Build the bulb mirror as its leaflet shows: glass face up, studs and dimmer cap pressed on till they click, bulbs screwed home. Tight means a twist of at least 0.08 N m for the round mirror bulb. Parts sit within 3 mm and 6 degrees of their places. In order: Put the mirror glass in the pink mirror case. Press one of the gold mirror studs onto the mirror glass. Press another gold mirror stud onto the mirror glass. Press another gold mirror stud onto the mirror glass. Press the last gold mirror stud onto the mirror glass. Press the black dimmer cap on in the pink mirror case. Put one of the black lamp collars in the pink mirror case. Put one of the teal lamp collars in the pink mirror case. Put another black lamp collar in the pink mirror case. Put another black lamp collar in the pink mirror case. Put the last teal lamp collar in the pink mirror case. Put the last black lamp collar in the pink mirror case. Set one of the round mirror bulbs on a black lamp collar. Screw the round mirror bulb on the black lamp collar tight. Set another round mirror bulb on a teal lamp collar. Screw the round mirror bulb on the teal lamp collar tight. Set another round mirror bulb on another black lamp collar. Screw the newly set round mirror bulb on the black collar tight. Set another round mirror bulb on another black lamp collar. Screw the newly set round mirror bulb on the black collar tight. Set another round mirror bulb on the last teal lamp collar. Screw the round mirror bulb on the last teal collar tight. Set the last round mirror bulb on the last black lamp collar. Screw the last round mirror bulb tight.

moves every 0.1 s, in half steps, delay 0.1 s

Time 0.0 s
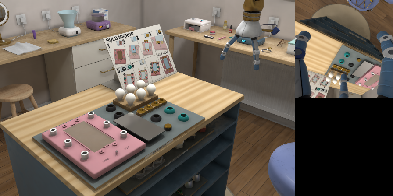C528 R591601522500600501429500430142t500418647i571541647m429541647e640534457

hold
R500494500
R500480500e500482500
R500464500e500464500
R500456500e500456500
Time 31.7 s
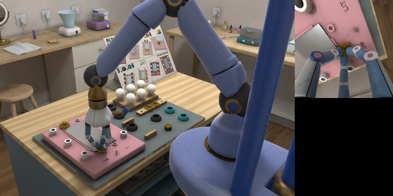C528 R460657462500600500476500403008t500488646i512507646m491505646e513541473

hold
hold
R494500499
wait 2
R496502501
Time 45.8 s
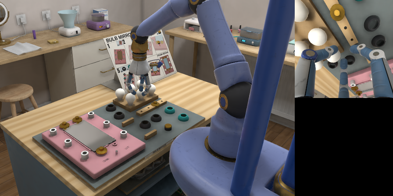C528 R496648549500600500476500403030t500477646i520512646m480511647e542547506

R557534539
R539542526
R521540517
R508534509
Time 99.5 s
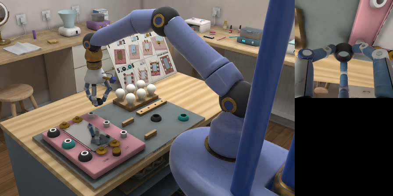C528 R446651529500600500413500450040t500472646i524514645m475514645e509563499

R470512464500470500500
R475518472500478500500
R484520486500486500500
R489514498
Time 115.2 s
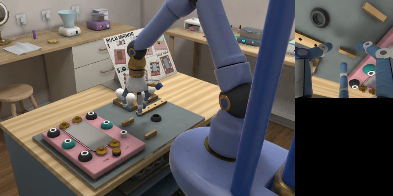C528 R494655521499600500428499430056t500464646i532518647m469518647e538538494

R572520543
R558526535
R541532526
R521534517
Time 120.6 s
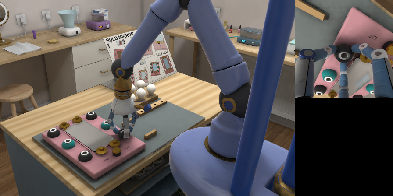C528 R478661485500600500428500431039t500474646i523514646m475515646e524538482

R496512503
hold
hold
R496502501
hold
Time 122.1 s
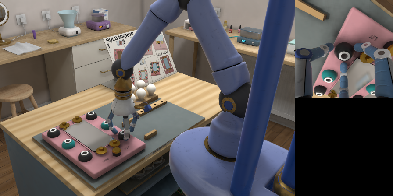C528 R478660485500600500428500431055t500465647i530518647m468519646e524538482

R498440537500490498500m501499500
R496448563500486500500
R498466585500480500500
R498480598498478500500
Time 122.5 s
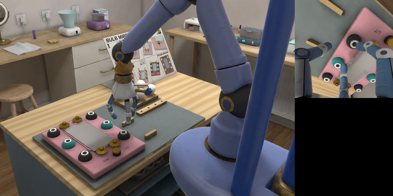C528 R478648495500600500434500424059t500463647i532519647m467519646e531534482

R496490602498478500500
R497496604500476500500
R499500604502474500500
R499504604500476502500
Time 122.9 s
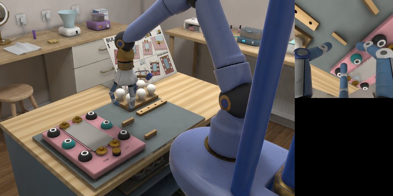C528 R479645518501600499449500414059t500463647i532519647m467519646e534539492

R499504604500478502500
R498506602502478500500
R497508596502480500500
R497512584500486502500
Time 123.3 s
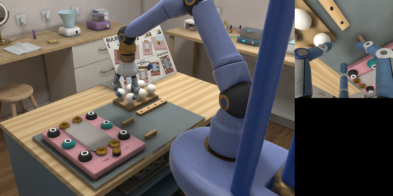C528 R480646539501600499465500406059t500463647i532519647m467519646e534547503

R497516567500490502500
R495522545502492502500
R494526527
R496518513
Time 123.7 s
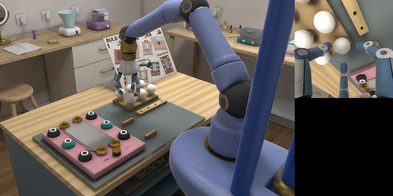C528 R480650551500600499472499404059t500463647i532519647m467519646e533556511

hold
hold
hold
R495520505t500503500i498499500m502499500
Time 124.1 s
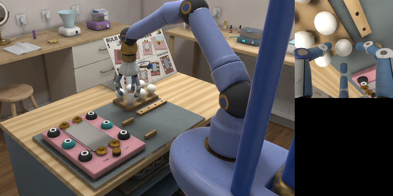C528 R480651551500600500472500404059t500463647i532519647m467519646e533557511

R495536505t500505500i496497500m504498500
R495532505t500505500
R494520503t500505500i496497500m504498500
Rt500505500i496498500m504498500
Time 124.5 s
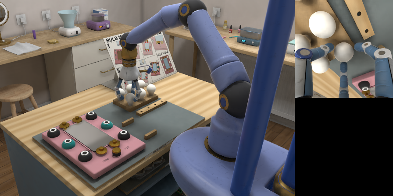C528 R480657551500600500472500404050t500468647i529517647m471517646e532559512

R495504505t500505500i496498500m504498500
Rt500505500i496498500m504498500
Rt500500499i496498500m504498500
Rt500499500i500499500m504498500
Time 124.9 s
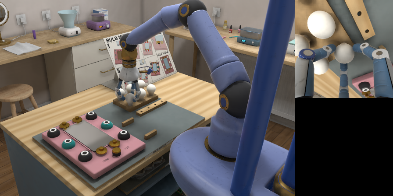C528 R480657551500600500472500404041t500472647i525515647m475514646e532559513

R495502505i501500500m504498500
R495494505t500504499i496498498m502499499
R495484505t500508498i491495497m506496497
R495474505t500511496i487493495m510494495
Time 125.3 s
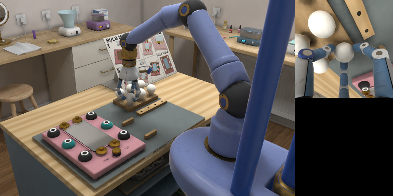C528 R480656551500600500472500404040t500472647i525514646m477513646e532559512

R495468505500498500500t500509497
R490458502498494500500t500507498i491494497m508496497
R481450493498488500500t500506499i493495498m506497498
R459456472500476500500t500506498
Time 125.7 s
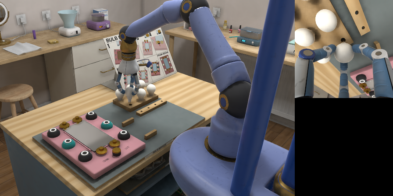C528 R478646550500600500476500403038t500473647i524514646m478513646e533555510

R438468453500466500500
R428480445500458500500
R428490445498456500500
R430496447498454500500
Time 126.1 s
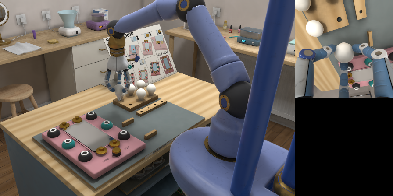C528 R465641538500600500506500400038t500473646i524514647m478513646e527554506

R433498448498454500500
R433500450500454500500t500507498i491494497m507496498
R435500452500456502500t500508497i490493496m508495497
R435500452498456502500i489493495m509494496
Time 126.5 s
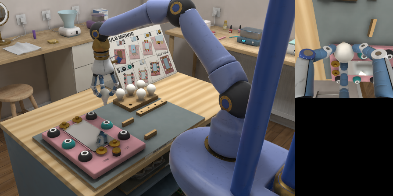C528 R453641527501600500536500407038t500473646i524514647m478513646e521556504

R438500453498454500500
R436500454500454502500
R435502452500456502500t500509497i490493496
R435500452498456502500
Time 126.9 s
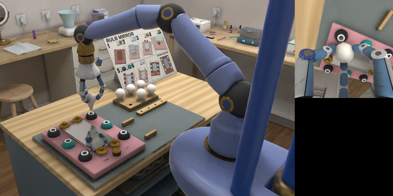C528 R439641514500600500569500428037t500473646i523514646m478513646e511562501

R431500450498454500500
R429502449500454502500
R424502446500456502500
R422502446500458502500
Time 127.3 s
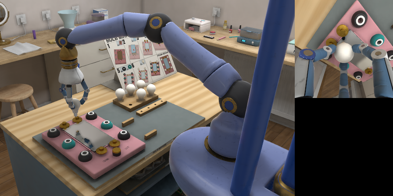C528 R426641502500600500590500455037t500473646i524514646m478513646e500570494

R422504446500460502500
R431506452500468502500
R441510461500476502500
R454514477500484502500
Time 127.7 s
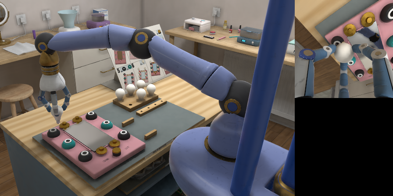C528 R413642490500600500598500479037t500473646i524514646m478513646e489580484

R466518489500490502500t500508498i492494497m508497498
R476510500t500507498i493494497m506498498
Rt500506498i494494497
hold
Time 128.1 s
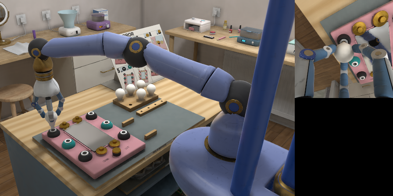C528 R411645488499600500599501484038t500473647i524514646m478513646e487583482

hold
R485498505
hold
R486502502
